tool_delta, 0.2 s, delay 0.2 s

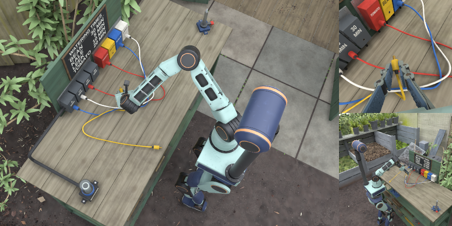R -156 1662 892, -21 75 62, 95 0 32, 18. Base. Camera 1777, 5 90 42, 100 -6 0

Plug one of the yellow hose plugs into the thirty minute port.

R533479530538499456482 B500500500
